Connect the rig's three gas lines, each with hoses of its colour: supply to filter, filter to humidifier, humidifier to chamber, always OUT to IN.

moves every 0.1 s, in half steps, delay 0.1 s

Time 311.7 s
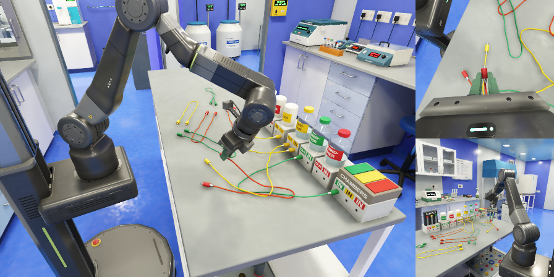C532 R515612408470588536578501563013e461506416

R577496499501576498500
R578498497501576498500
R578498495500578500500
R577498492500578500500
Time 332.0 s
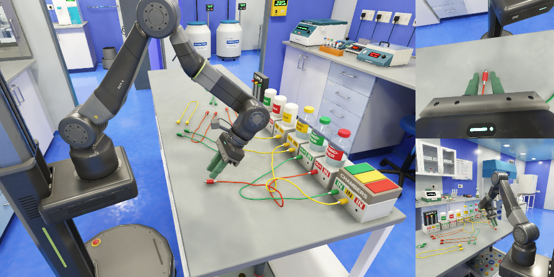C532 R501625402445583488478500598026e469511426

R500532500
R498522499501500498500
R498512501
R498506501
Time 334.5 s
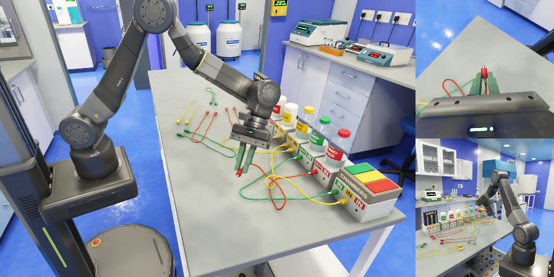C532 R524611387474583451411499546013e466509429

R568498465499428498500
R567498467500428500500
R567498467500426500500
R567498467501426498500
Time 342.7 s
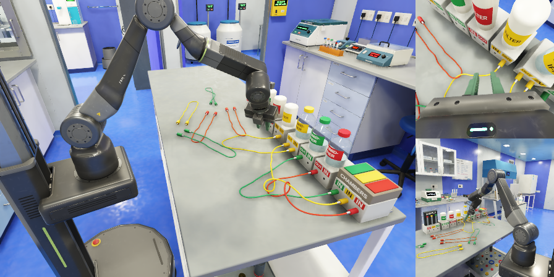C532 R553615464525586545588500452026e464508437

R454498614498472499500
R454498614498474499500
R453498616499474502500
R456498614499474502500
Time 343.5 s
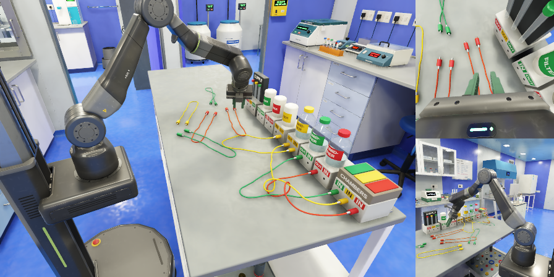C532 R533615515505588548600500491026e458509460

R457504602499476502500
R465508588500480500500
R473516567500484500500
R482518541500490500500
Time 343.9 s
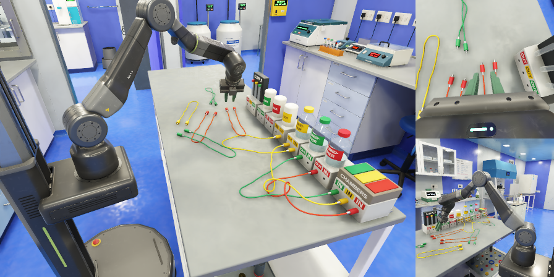C532 R525617536496588547600500508026e457514472

R491518518
R496512505500498500500
R498506499
R499502498
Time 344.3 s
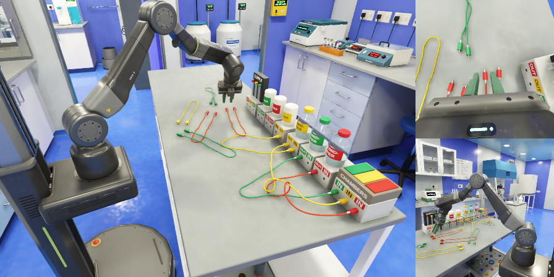C532 R524621540494588546599501512026e458517476

R499500498
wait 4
R501500496
hold
hold
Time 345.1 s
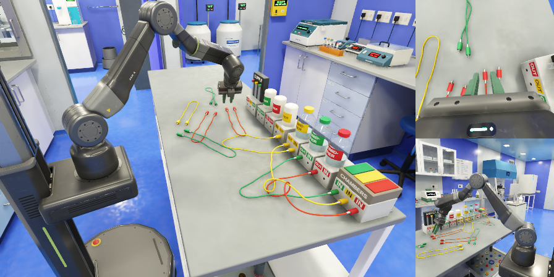C532 R524621540494588546599500512026e458517476

hold
R499512498501502498500
R499526496501504498500
R499536496502504501500
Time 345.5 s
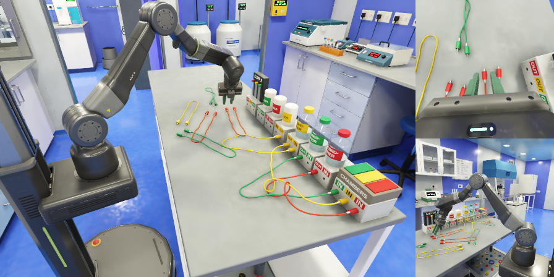C532 R524623539495588546599500510026e458517476

R499536498502504501500
R499530498
R499522498
R499512498
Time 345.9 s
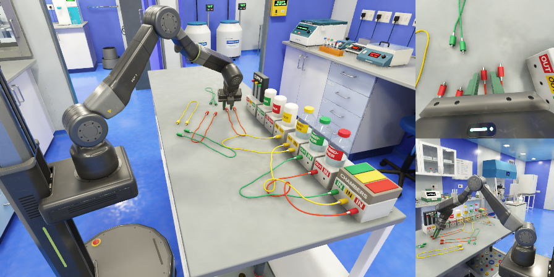C532 R524631539496588547600500508026e461520478

R499506498
hold
hold
R498498499500500500474
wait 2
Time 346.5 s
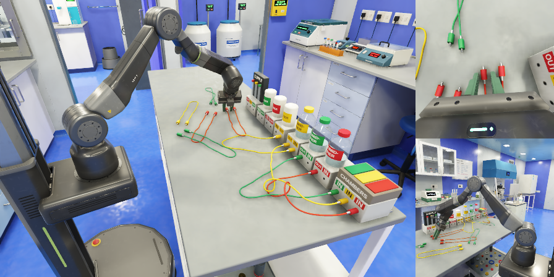C532 R524632539496588547600500508026e461521478

hold
hold
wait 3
R501474498
R501450498
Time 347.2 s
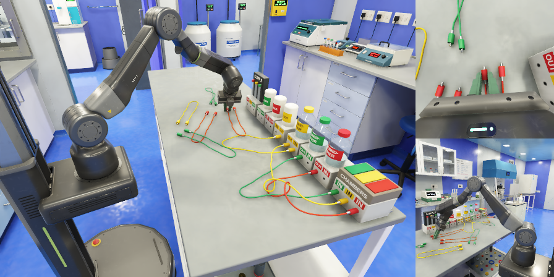C532 R524632539496588547600500508013e461521478

R501426490500502500500
R506418477500506500500
R518426443500516500500
R531448411500524500500
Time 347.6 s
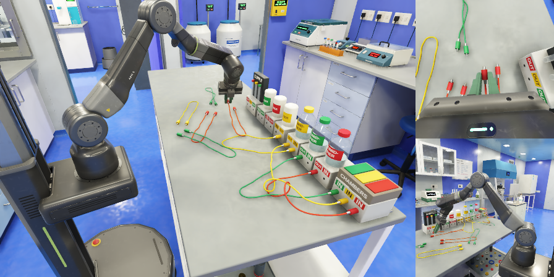C532 R525618537497588547600500506013e457515474

R538472392500528500500
R541490385500532500500
R541498385498532499500
R541498385498532499500
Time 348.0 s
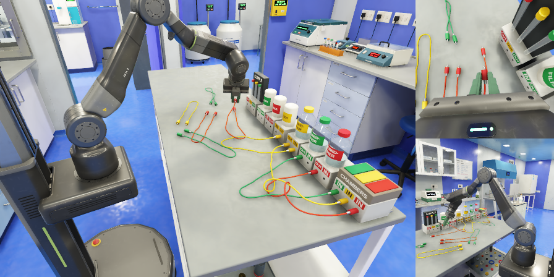C532 R533611515507588547599500485013e455507461

R541498385500532500500
R541498385500532500500
R541498385498532499500
R541498385498532499500
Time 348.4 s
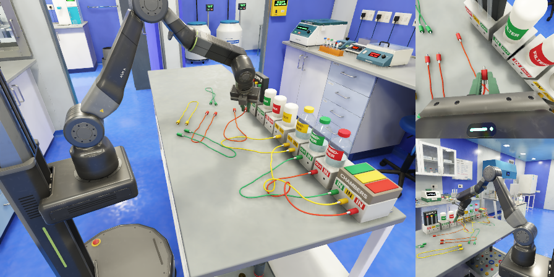C532 R542611490518588544592500462013e457505451

R539498384500530500500
R539498384500530500500
R541498385498532499500
R541498385498532499500
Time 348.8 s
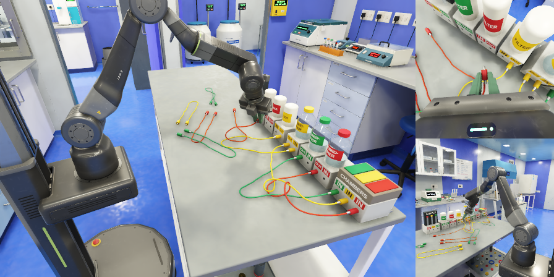C532 R551611464527588539581501441013e459504441

R539498384498532499500
R539498384500532500500
R539496384501532498500
R537498384499532498500
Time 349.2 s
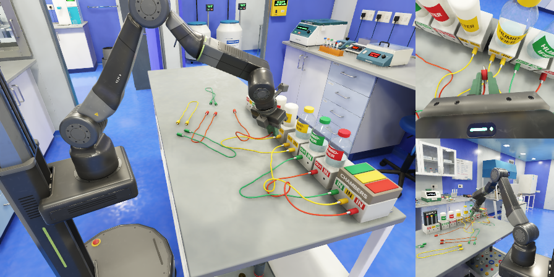C532 R560611439536588531564501423013e463506431

R539496384498532499500
R538498386500532500500
R537504390498530499500
R535512398498528499500
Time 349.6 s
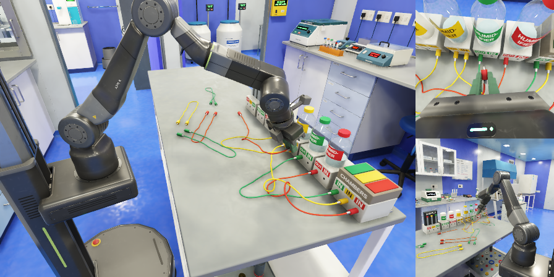C532 R569611413542588521544501410013e468510422

R535526420498522499500
R530540446500516500500
R522544473501510498500
R513536491
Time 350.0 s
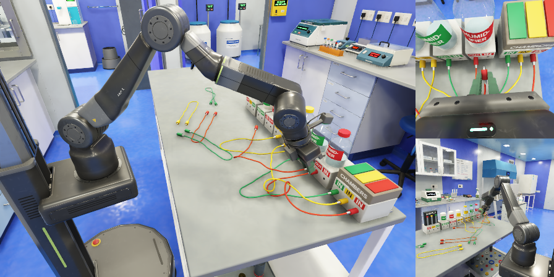C532 R577617395545589513528500404013e475518415

R506522500
R501512502
hold
R498500501
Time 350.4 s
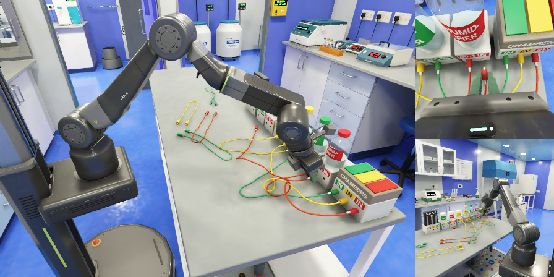C532 R580623394546588513526500404013e478522414

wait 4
R497498503
hold
hold
hold
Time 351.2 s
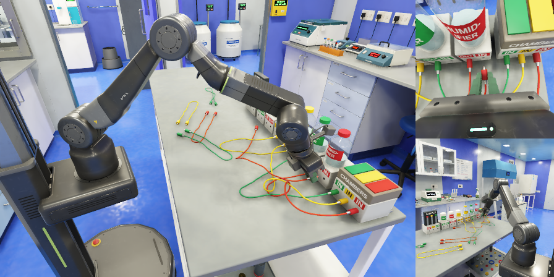C532 R580623394546588513526500404013e478522414

R505500504
R515502506
R516506509499500502500
R515508506
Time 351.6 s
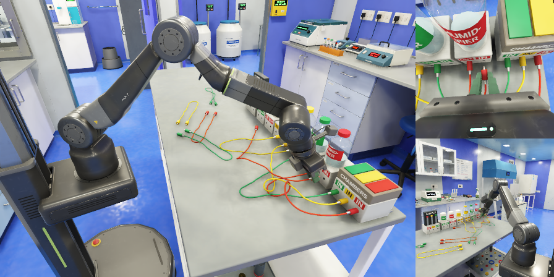C532 R582624395545588513526500404013e480523415

R511510505
R507510504
R505506504
R505504504
